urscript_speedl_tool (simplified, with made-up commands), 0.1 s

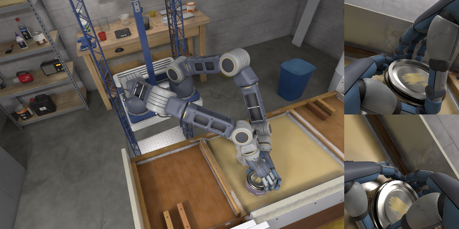R 243 802 441, 0 100 9, 56 7 -82, 81, tips 7 2 106, 25 94 99, 2 101 97, -17 94 96. L 246 830 443, -67 44 -60, -67 0 74, 81, tips 24 2 104, 25 -98 96, 3 -110 91, -11 -111 88. Camera 1842, -9 69 72, 99 12 0

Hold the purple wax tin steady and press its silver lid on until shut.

right: speedl(in_tool([0.000, 0.000, 0.000, 0.00, 0.00, 0.00]), a=5)
right: rq_move(1)
right: set_thumb([-0.004, -0.022, -0.001])
right: set_index([0.000, 0.024, -0.010])
right: set_middle([0.000, 0.020, -0.010])
right: set_ring([0.000, 0.024, -0.010])
left: speedl(in_tool([0.000, 0.000, 0.000, 0.00, 0.00, 0.00]), a=5)
left: rq_move(7)
left: set_thumb([0.000, 0.000, 0.000])
left: set_index([0.000, 0.000, 0.000])
left: set_middle([0.000, 0.000, 0.000])
left: set_ring([0.000, 0.000, 0.000])
